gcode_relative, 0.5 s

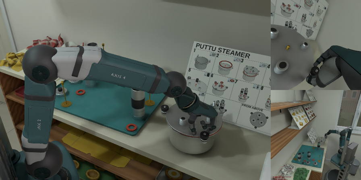R 559 -137 135, 0 0 -100, 96 -29 0, 19, tips 16 23 124, 15 71 126, 7 43 74. Base. Camera 60 -690 781, 35 75 -56, 90 -43 -2

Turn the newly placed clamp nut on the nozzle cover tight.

G91 G1 X-13.1 Y-22.7 Z0.4 A-0.1 B-0.3 C-2.9 S19.3
M100 (index) 0.3 -1.1 -0.6
